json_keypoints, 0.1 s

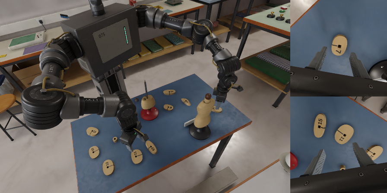R 480 -239 122, 0 0 -100, 34 -94 0, 67. L 639 303 57, -1 0 -100, 36 -93 -1, 56. Base. Camera 834 -407 809, -56 44 -71, 70 71 -11
{"right": {"points": [480.4, -239.1, 242.2, 465.6, -197.7, 122.4, 494.9, -279.4, 122.0]}, "left": {"points": [639.8, 302.5, 177.2, 652.8, 267.6, 57.0, 625.3, 338.2, 57.4]}, "base": [0.0, 0.0, 0.000]}

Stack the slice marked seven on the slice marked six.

{"right": {"points": [480.4, -239.0, 242.2, 465.6, -197.7, 122.4, 495.0, -279.4, 122.0]}, "left": {"points": [640.5, 301.8, 169.0, 653.7, 266.9, 48.8, 626.2, 337.5, 49.2]}, "base": [0.1, 0.0, 0.000]}
